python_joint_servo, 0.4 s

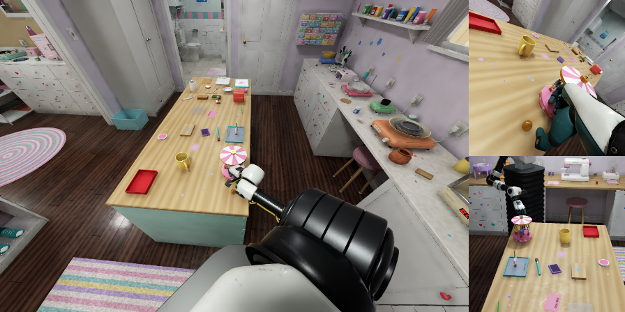R joints -17 29 108 11 -50 33, 391 -378 112, 10 4 -99, 96 -28 9, 36, tips 16 10 116, 16 79 111, 6 44 74, -10 40 66, -21 39 59. Torso joints 458. Base. Head -44 47. Camera 48 -58 803, 50 -47 -73, -69 -72 0
arm.servo_j([-0.289, 0.515, 1.884, 0.184, -0.876, 0.572])
arm.gripper.move(0.036)
arm.move_thumb(0.016, 0.010, 0.116)
arm.move_index(0.016, 0.079, 0.111)
arm.move_middle(0.006, 0.044, 0.074)
arm.move_ring(-0.010, 0.040, 0.066)
arm.move_little(-0.021, 0.039, 0.059)
torso.move(0.458)
base.move(0.000, 0.000, 0.000)
head.move(-0.762, 0.813)

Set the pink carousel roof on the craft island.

arm.servo_j([-0.306, 0.600, 1.997, 0.060, -0.960, 1.005])
arm.gripper.move(0.027)
arm.move_thumb(0.015, 0.019, 0.109)
arm.move_index(0.016, 0.074, 0.107)
